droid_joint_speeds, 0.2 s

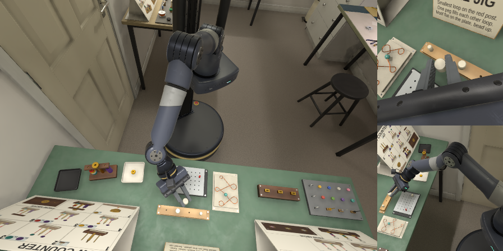R joints 51 70 58 66 46 73, 592 -424 79, 75 12 -65, 17 -99 0, 21. Torso joints 546. Camera 680 -506 802, -43 30 -85, 50 86 6

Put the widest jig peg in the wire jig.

[0.22, -0.31, 0.80, 0.53, -0.25, -0.63, 1.00, 0.000]
